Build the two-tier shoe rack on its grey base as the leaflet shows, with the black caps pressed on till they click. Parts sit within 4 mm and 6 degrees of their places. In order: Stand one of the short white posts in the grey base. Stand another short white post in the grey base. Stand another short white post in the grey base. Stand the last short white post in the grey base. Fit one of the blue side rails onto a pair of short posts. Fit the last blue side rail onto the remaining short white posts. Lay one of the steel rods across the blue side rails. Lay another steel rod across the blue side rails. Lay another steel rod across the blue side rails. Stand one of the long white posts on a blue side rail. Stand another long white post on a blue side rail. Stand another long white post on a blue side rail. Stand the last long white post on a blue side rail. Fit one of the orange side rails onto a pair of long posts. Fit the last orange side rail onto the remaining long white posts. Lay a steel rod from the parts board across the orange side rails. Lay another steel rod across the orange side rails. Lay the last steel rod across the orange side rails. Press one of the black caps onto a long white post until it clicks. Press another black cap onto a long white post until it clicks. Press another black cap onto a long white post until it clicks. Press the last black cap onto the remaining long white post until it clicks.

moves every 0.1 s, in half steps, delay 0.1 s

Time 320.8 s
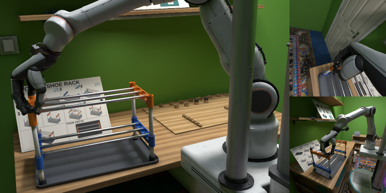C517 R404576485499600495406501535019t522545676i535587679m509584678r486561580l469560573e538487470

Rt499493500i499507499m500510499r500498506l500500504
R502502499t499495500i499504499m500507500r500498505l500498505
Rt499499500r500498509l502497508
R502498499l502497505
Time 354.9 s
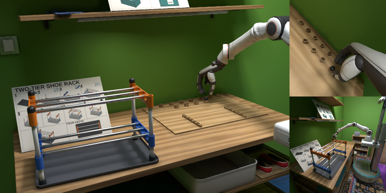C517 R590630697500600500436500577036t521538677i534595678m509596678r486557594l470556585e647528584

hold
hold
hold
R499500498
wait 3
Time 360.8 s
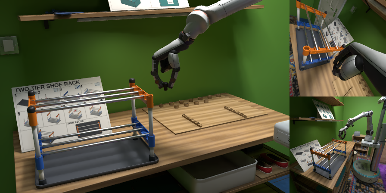C517 R517576552498600500410498544017t521545677i534584679m508584678r485561580l468560573e646481515

R455466407498492501500
R454466406498492501500
R456474411498492499500
R466496433498492499500
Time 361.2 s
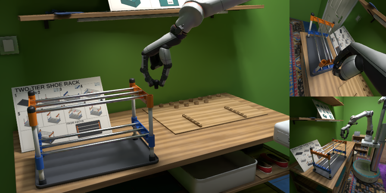C517 R507568531498600500408498539017t521545677i534584679m508584678r485561580l468560573e642482511

R481520459
R493520483t500508498r500501499
hold
R504500501
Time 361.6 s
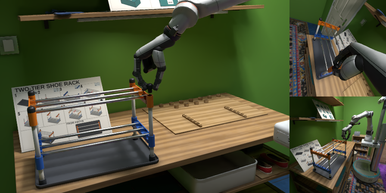C517 R502569520499600499407499536017t521545677i534584679m508585678r485561580l468560573e637484509

R504500501499500502500
hold
hold
R504506501501500502500
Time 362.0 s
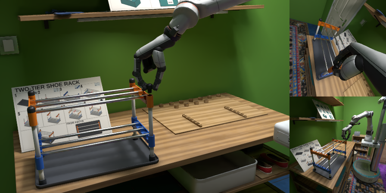C517 R502569520498600499407499535017t520546676i534584678m508585678r485561580l468560573e637484509

R502510501503500503500
R502520501
R502528501t502508498
R504528501
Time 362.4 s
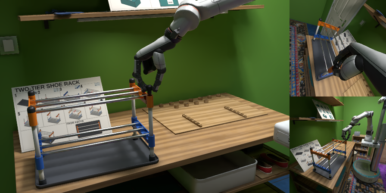C517 R502571520497600500407497535017t520546676i534584678m508585678r485561580l468560572e637484509

R502518501
R502510501
hold
hold
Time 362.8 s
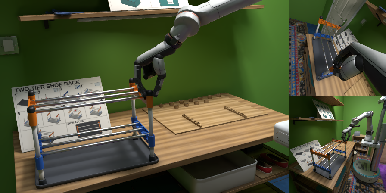C517 R502575520497600500407497535017t520546676i534584678m508585678r485561580l468560572e636485509

Rt503515496i498490497m500494497r500499501l501499501
R502508501t504525492i497486495m500489495r500499502
R502518501t505531490i497483494m500487494r500499501
R504528499t505531489i497483493r500500499l501500500
R504538499500500500500r500501498
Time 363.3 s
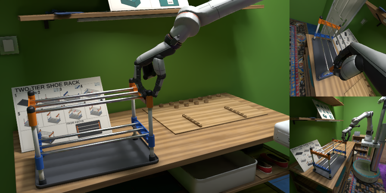C517 R501576520496600500407497535016t520547676i534583678m509584677r486560581l469559573e636485509

R504546501t504531489i497484494l500501499
R506546502t504530489
R508542500
R508522500
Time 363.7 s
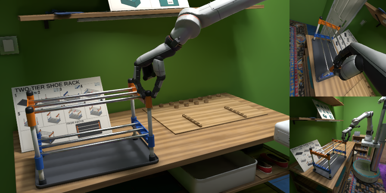C517 R501577520494600501406495535014t521548676i535583678m509584677r486561580l468560572e636485509

R508504502
R506494502
R506488502
R504488501t504527491i496485495m499488495
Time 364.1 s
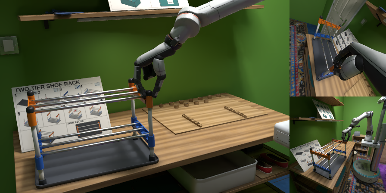C517 R501576520496600500407496535015t521548676i535583678m509584677r486561580l468560572e636485509

Rt503521493i497488496m499491496l501500499
hold
Rl501500500
hold
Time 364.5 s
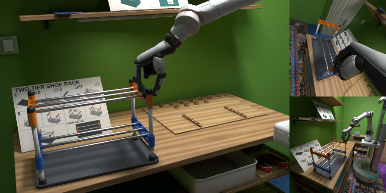C517 R502575520496600500407497535015t521548676i535584678m509584677r486561579l469560572e637484509

hold
R504500499
R504500501
R504500501
hold
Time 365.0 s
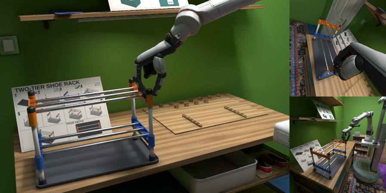C517 R502575520496600500407496535015t521548676i535584678m509585677r486561579l469560572e637484509

hold
hold
R504506501
R504512501t502516495i498491497m500493497
Rt501505499i499497499m500498499
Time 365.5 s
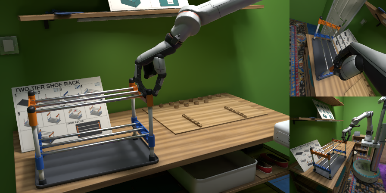C517 R502575521496600500406496535015t521548676i535584678m509584677r486561579l469560572e637484509

Rt500499500i500501500m500501500
Rt500499500
Rt500499500i500502500m500502500
Rt500499500i500502500m500503500
Rt500495500i500507500m500506500r500499502l500499502
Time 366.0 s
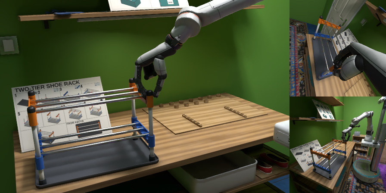C517 R502576521496600500406496535020t520545676i535586679m509586677r486561579l469560572e637484509

Rt501494500i499508500m500507501r500500505
Rt501496500i499505499m500504500r500498505l501497507
Rr500497509l502496506
R502498499l501498507
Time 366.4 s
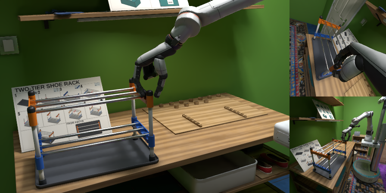C517 R502576521496600500406496535032t521540676i534593678m509593678r486560584l469558575e637484509

R502482499r500501505l501499505
R502460499t500497500i500503500m500504500r500500503l500501504
R504440501t500496500i500504500r500500503l501500503
R504432501r500499502
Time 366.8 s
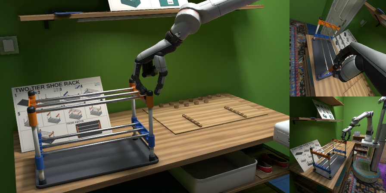C517 R502572520496600500407496535033t521539676i534594678m509594677r486559591l470556583e638484509

R502442501
R502458499
R502480499
hold
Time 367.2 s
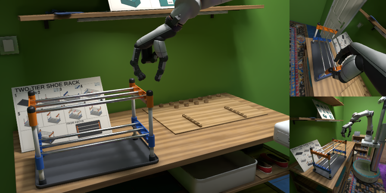C517 R502559521496600500407496535040t521536676i534597678m509597677r486558593l470555585e640483509

hold
hold
hold
hold
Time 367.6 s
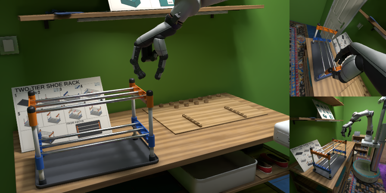C517 R502559520496600500407496535040t521536676i534597678m509597677r486558593l470555585e640483509

hold
hold
hold
hold
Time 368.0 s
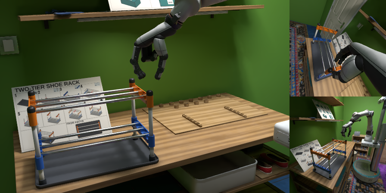C517 R502559520496600500407496535040t521536676i534597678m509597677r486558593l470555585e640483509

done
